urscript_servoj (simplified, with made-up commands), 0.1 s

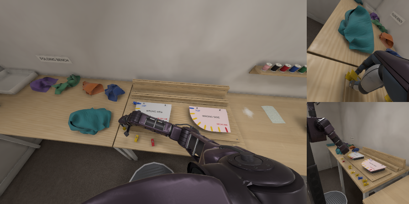R joints 29 12 -61 93 26 -59 16, 423 108 41, -4 6 -100, 68 74 2, 5, tips 13 26 104, 14 50 105, 6 37 57, -8 34 51, -17 34 46. Torso joints 768. Base. Head -12 53. Camera 123 -17 672, 58 -12 -80, -21 -98 0
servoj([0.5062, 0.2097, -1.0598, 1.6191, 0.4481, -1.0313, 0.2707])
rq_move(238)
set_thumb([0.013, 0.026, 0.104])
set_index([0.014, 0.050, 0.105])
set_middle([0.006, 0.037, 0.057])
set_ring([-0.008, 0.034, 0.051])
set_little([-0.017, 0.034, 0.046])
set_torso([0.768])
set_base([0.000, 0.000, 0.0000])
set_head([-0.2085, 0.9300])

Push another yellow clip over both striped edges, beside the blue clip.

servoj([0.4775, 0.1328, -0.9139, 1.5432, 0.2649, -1.0818, 0.5320])
rq_move(255)
set_thumb([0.014, 0.037, 0.101])
set_index([0.015, 0.040, 0.101])
set_middle([0.006, 0.037, 0.055])
set_ring([-0.008, 0.034, 0.050])
set_little([-0.018, 0.033, 0.045])
set_head([-0.2059, 0.9300])
